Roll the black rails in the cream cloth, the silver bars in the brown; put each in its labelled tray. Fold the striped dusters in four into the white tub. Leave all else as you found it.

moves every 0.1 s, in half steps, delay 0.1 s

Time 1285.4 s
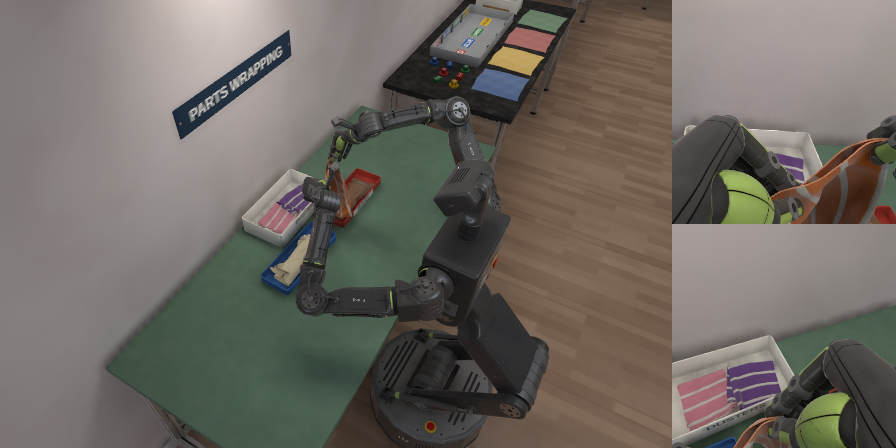C547 R495763564459589481472507596000t513540625i522551626m503552626r487546622l472549609e594726575 L488778550535559572590500456000t514464625i521450625m504452626r488453621l473451609e483790439

R504500500497482511500 L499492494493504504500
R504500500499482510500 L500492496492504505500
R503500501498480508500 L499490494493504507500
R503500501496480509500 L499490494493504507500
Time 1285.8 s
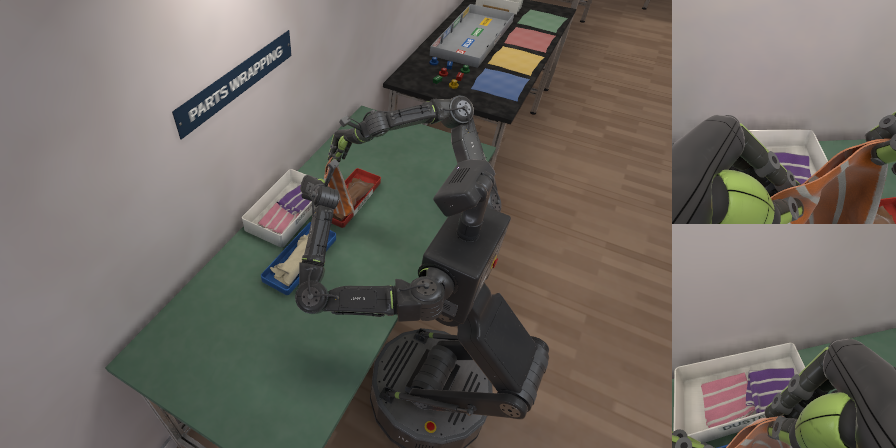C547 R496763564456586474458506591000t513540625i522551626m503552626r487546622l472549609e599729582 L487777549535565568588501453000t514464625i521450625m504452626r488453621l473451609e483788439

R503500501497482511500 L497490495492504505500
R503500501497482511500 L499490494492504505500
R503502501497480511500e518520522 L499490494493504507500
R503500501497480511500 L499490494493504507500
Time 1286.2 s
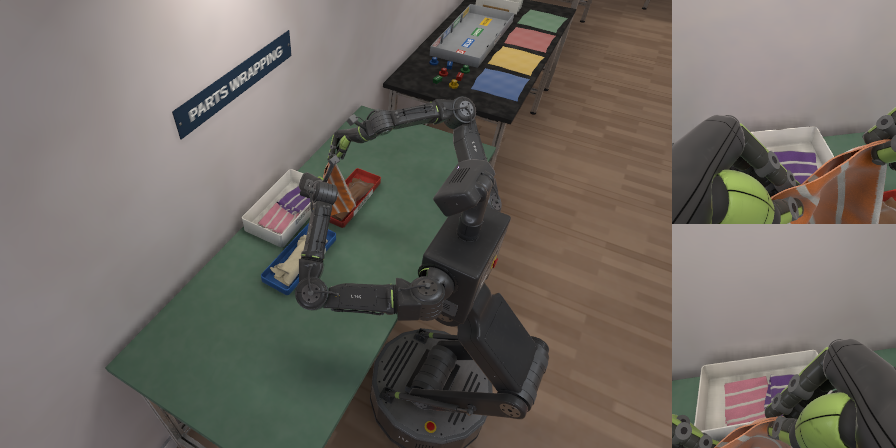C547 R496764564453582466445504583000t513540625i522551626m503552626r487546622l472549609e603734587 L486775548534570563587502451000t514463625i521450625m504452626r488453621l473451609e483784440

R504500500496482509500 L499488494492504505500
R503500501496482509500 L497488492492504505500
R502500499498482508500 L499490494491504508500
R502500499498484508500 L500488496489502509500
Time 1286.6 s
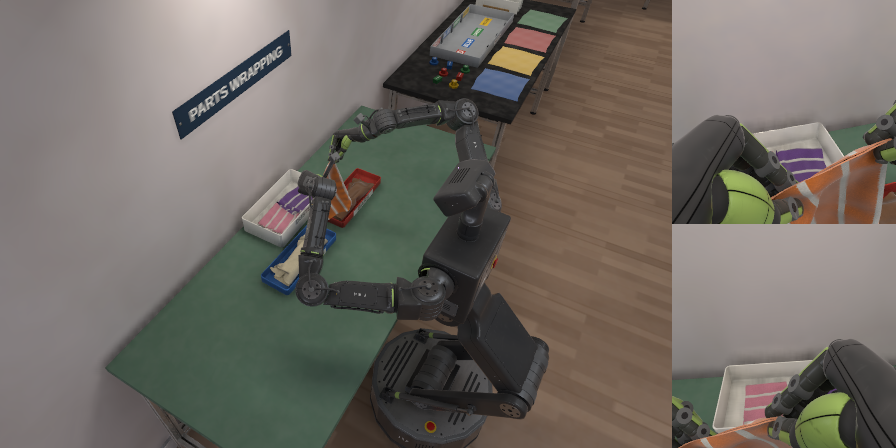C547 R496764564453577457433501574000t513540625i522551626m503552626r487546622l472549609e606739592 L485774546532576557585503448000t514463625i521450625m504452626r488453621l473451609e483781441

R502500499496486509500 L500488496488500510500
R503500501496488509500 L501486494484500512500
R503500501495488508500 L500488496482500513500
R502500499495488508500 L500488496482502513500
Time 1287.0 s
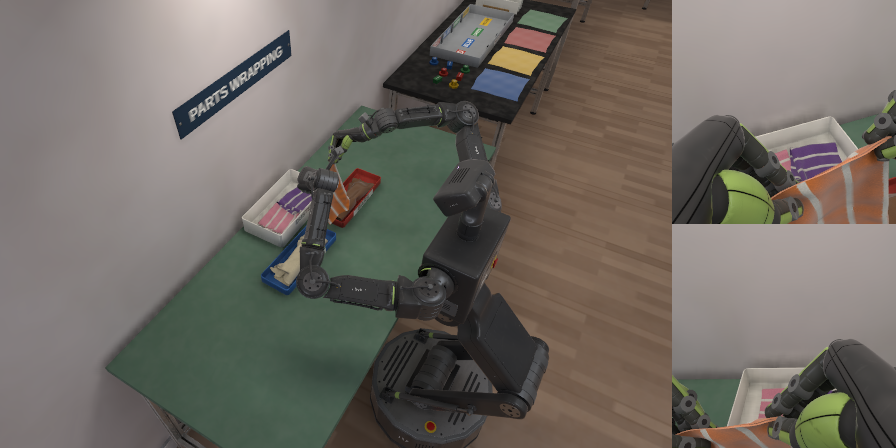C547 R496764564453573450426498567000t513540625i522551626m503552626r487546622l472549609e608744596 L485772545526584548585505447000t514463625i521450625m504452626r488453621l473451609e484776444

R502502499495490508500 L500486496482500513500
R502502499497490507500 L501486494482500513500
R502500499497488507500 L501486494482500513500
R502500499495488508500 L501486497482500513500
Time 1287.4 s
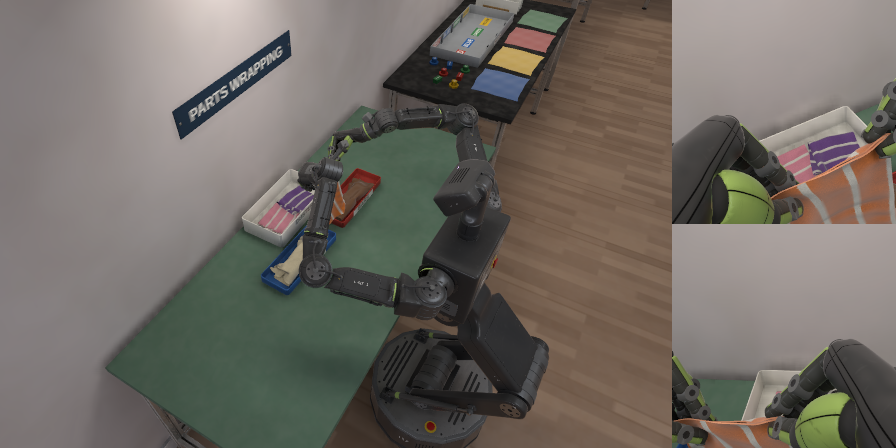C547 R496765564454569444421496561000t513540625i522551626m503552626r487546622l472549609e610748598 L484770544517592536584506446000t514463625i521450625m504452626r488453621l473451609e486769448

R502502499495490508500 L501486497484500512500e511466514
R502500499495490508500 L500488496484500512500
R501498497497492507500 L501488494488502510500
R502500499498494504500 L502492496491500508500
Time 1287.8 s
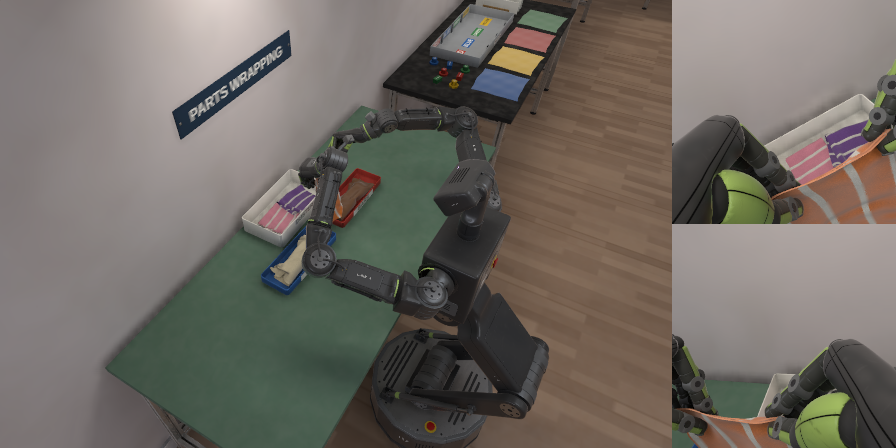C547 R496766564455565438416493554000t513540625i522551626m503552626r487546622l472549609e610753601 L484767544508597524583507445000t514463625i521450625m504452626r488453621l473451609e488762451

R501498497 L501494497
hold
L500498496
hold
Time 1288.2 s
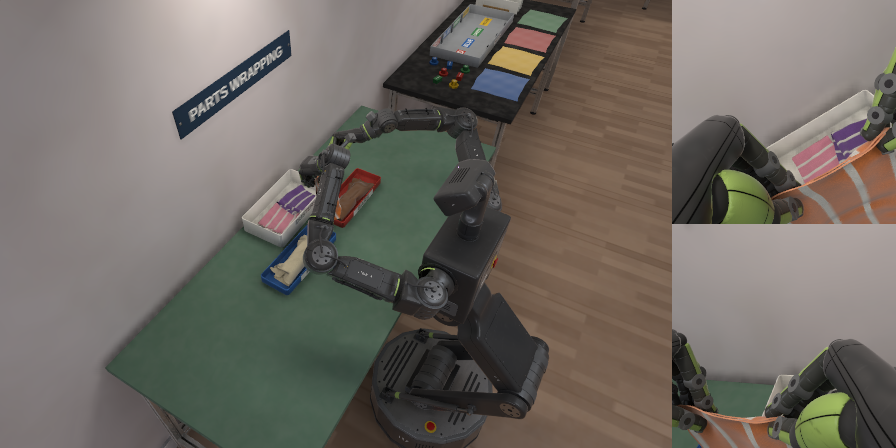C547 R496766564455563437415493553000t513540625i522551626m503552626r487546622l472549609e610755601 L484767544506598521583507445000t514463625i521450625m504452626r488453621l473451609e489760453

hold
hold
hold
hold
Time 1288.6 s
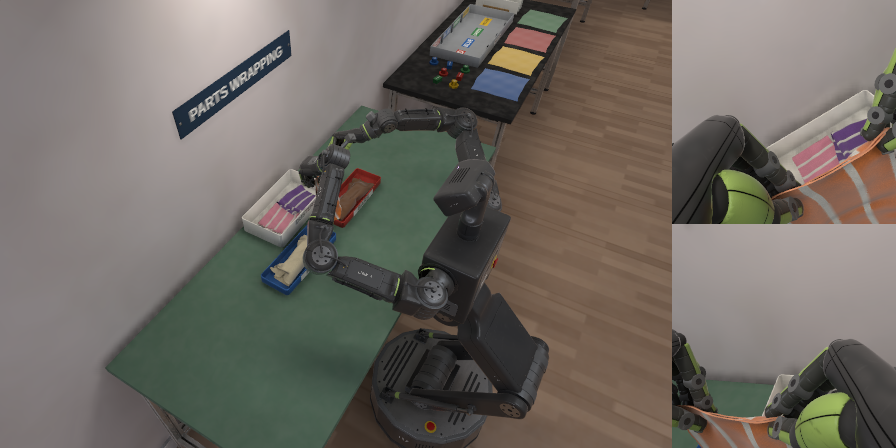C547 R496766564455563437415493553000t513540625i522551626m503552626r487546622l472549609e610755601 L484767543506598521583507445000t514463625i521450625m504452626r488453621l473451609e489760453

L499498494
R500498496
hold
hold
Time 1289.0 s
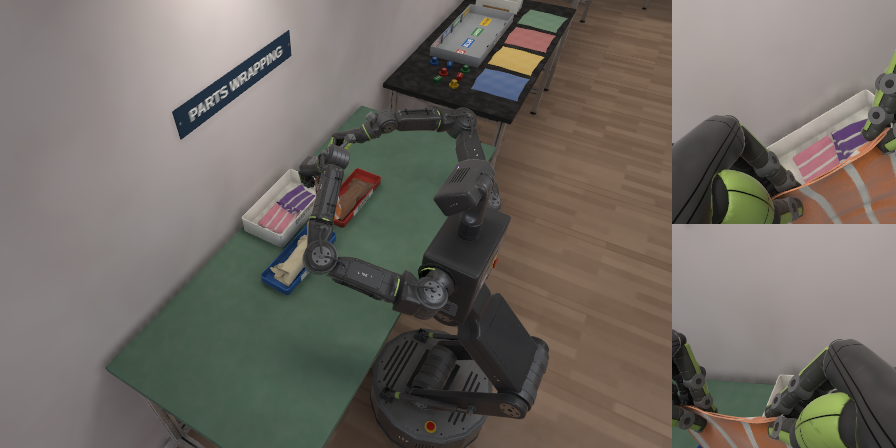C547 R496766563455563437415493553000t513540625i522551626m503552626r487546622l472549609e610754601 L483767543506597521583507445000t514463625i521450625m504452626r488453621l473451609e489760453

hold
hold
R494496501503502501500 L491498501501502502500
R484496508507504500500 L481498507502502503500
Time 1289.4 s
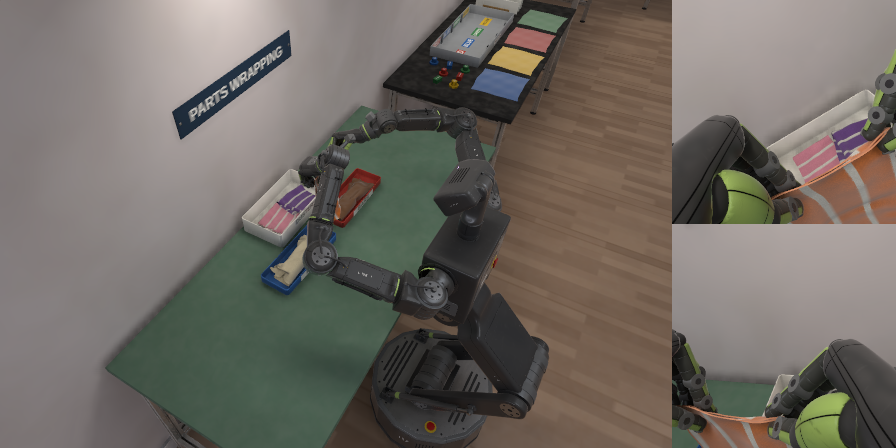C547 R495766564455564437415493553000t513540625i522551626m503552626r487546622l472549609e610754601 L483767543506597522583508445000t514463625i521450625m504452626r488453621l473451609e489760452

R472496513510506501500e479482489 L471500514503500505500
R464496518510508501500 L466500517505500508500
R463496516511508503500 L461498517505500508500
R463496516511510503500 L461498517504500510500
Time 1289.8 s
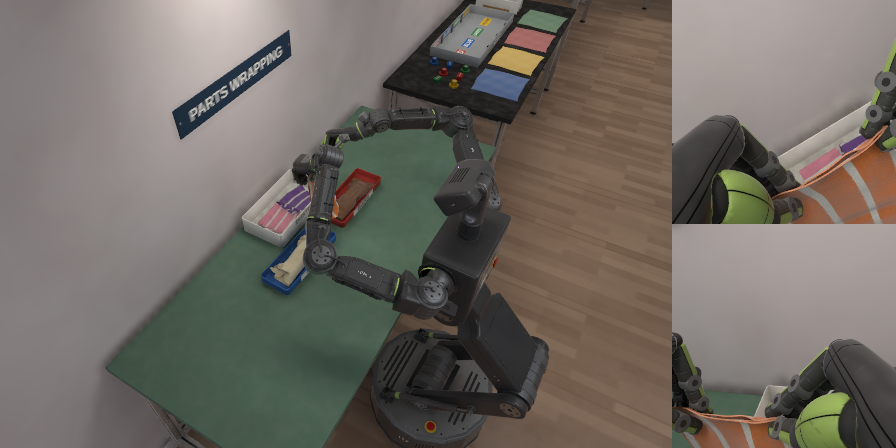C547 R488766567452567444418489556000t513540625i522551626m503552626r487546622l472549609e606751599 L476767547501597524582513444000t514463625i521450625m504452626r488453621l473451609e489761454

R464496518513510501500 L464498518504500510500
R467494519512510500500 L466498517505500508500
R467496519510508501500 L464498518506500510500
R466496517511508503500 L464500518506500510500
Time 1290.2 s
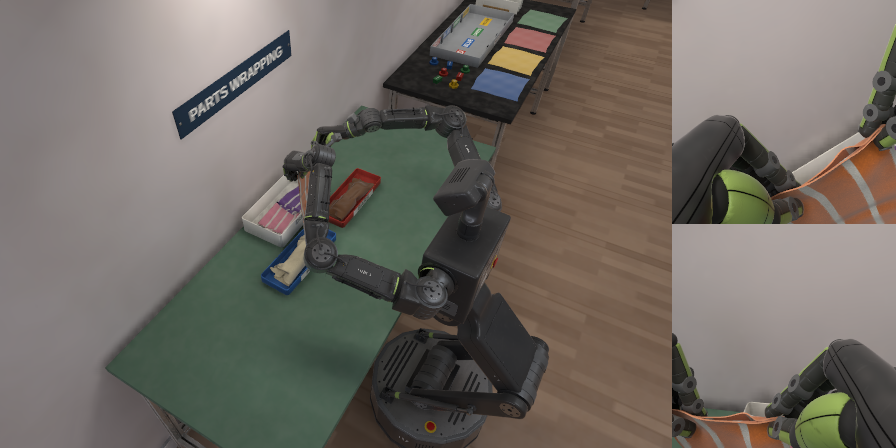C547 R480765572448571453422483560000t513540625i522551626m503552626r487546622l472549609e599749596 L468767552495596527581519445000t514463625i521450625m504452626r488453621l473451609e489762456

R467496519513510501500e469486481 L464500518505500508500
R467496519513510501500e471486480 L464500518505500508500
R467496519510506505500e472496485 L467498519506500510500
R468498520510502508500 L467500519507500512500
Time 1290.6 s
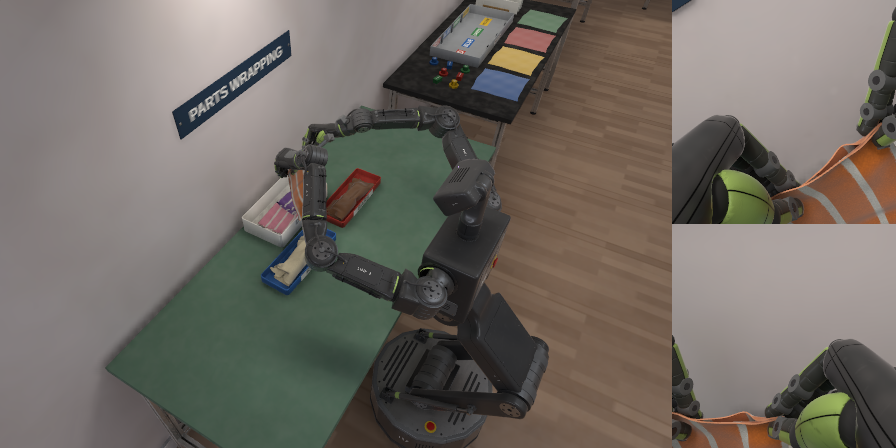C547 R472766576445574462426477563000t513540625i522550626m503552626r487546622l472549609e593747593 L460767557489595531580527446000t514463625i521450625m504452626r488453621l473451609e489763459

R469498522508502509500 L467500519507500512500
R469500522508502509500 L467502519507500512500
R471502521509500511500 L467504519507500512500
R470502519509500511500 L466504517509498511500
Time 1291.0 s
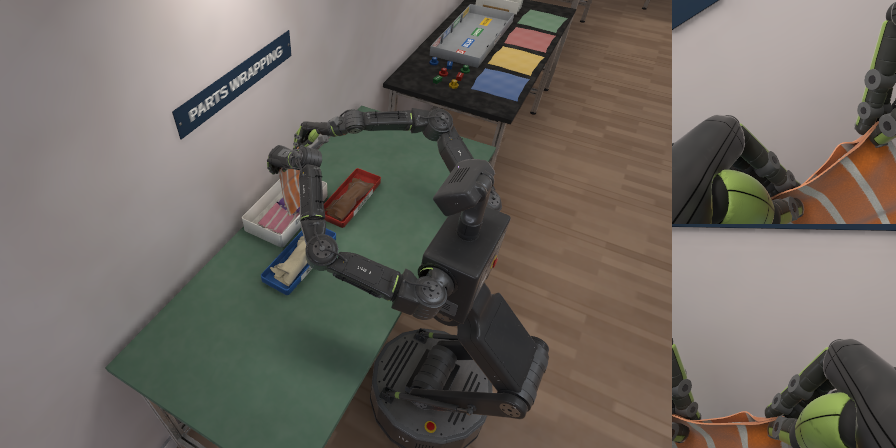C547 R464766581440573468428468562000t513540625i522550626m503552626r487546622l472549609e587749591 L452768562482592535577536447000t514463625i521450625m504452626r488453621l473451609e490765462

R470502519509500511500 L467504516509498511500e502506511
R470502519509500511500 L467506516507500512500
R472502520509500511500 L470504516507500512500
R472504520509502511500 L470506516507500512500
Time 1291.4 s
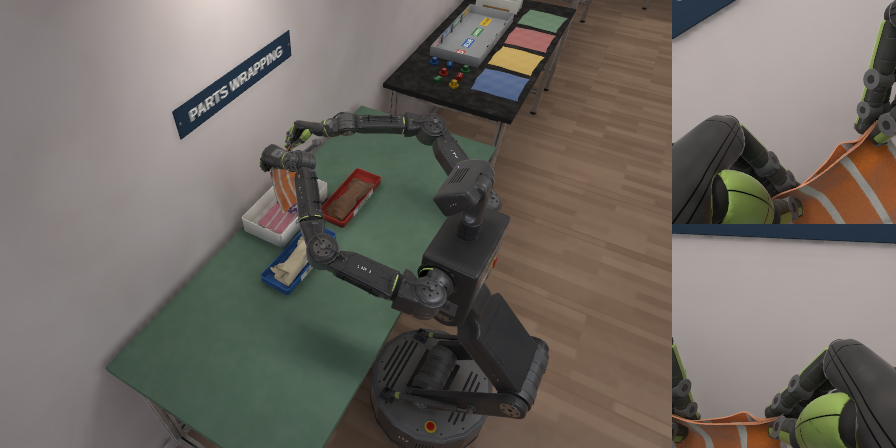C547 R456767586435570472431459559000t513540625i522550626m503552626r487546622l472549609e582752590 L444769566474588540574545450000t514463625i521450625m504452626r488453621l473451609e490767464

R474506519509502511500e475512490 L471506514507500512500
R475506516508500509500e474512488 L472508513507500512500
R477504517506500510500 L474508511508500509500
R477508517506500510500 L474510511507500507500
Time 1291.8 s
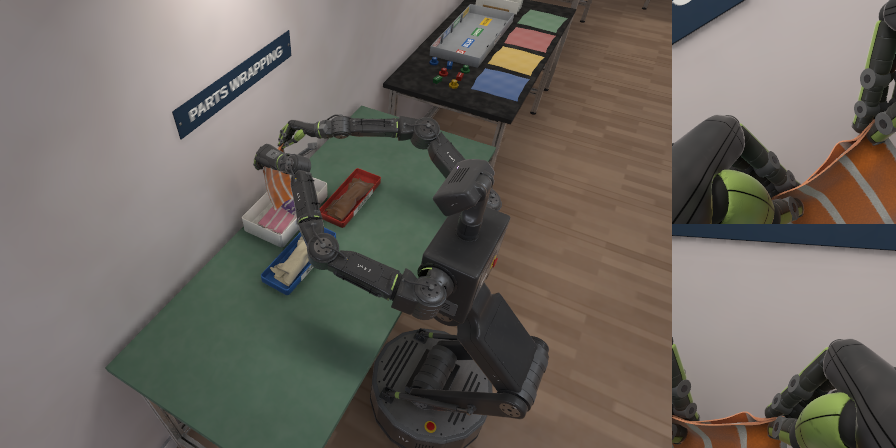C547 R450769590430567476434451557000t513540625i522550626m503552626r487546622l472549609e577755588 L438771570468583545570553452000t514463625i521450625m504452626r488453621l473451609e491770466

R477510517507500507500 L472512513505500508500
R477512517507502507500 L475514513506500510500
R479512516507502507500 L476516510506498510500
R481514514507500507500 L476516510505498508500
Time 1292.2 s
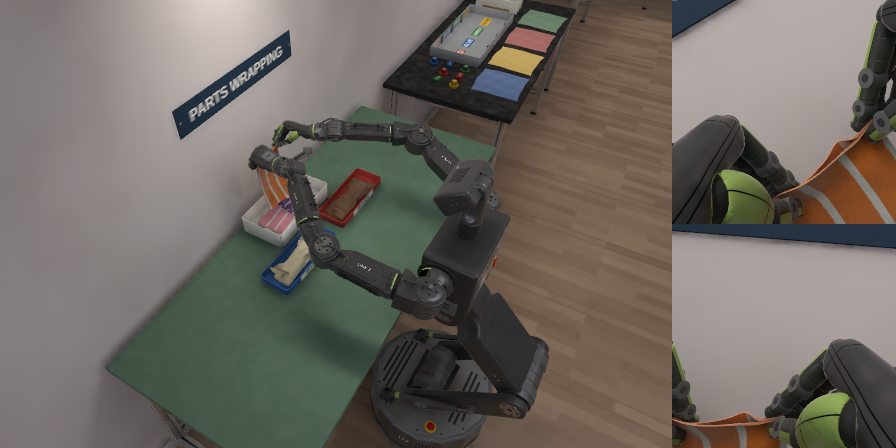C547 R444772594426564480437444554000t513540625i522550626m503552626r487546622l472549609e572759586 L432774574463579549566560454000t514463625i521450625m504452626r488453621l473451609e492773470

R482514513506500510500 L479516508505500508500
R485516514506502510500 L481518507506500510500
R488516510505502508500 L484518505506500510500
R491516508507500507500 L488518503505500508500
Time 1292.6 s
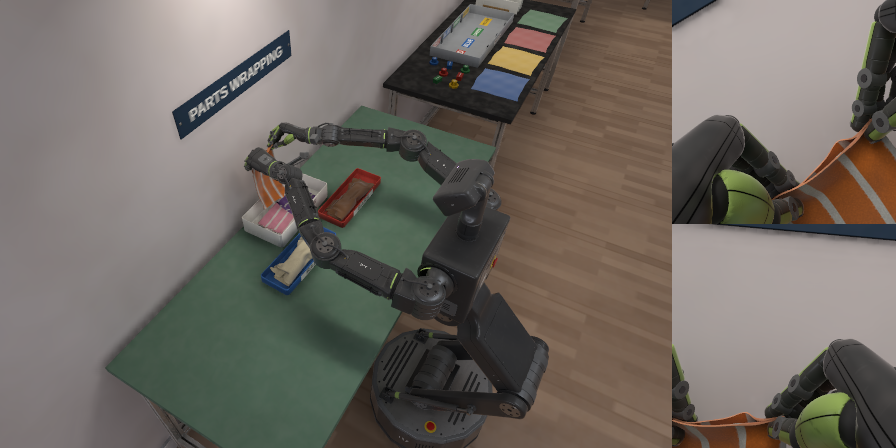C547 R439776597422560483440438551000t513540625i522550626m503552626r487546622l472549609e567765583 L427778577457574552562566457000t514463625i521450625m504452626r488453621l473451609e493776473

R494516506506500506500 L489518502503500505500
R497516507 L491518501502500503500
R497516507502502503500 L493518500502500503500
R498518504 L493520500
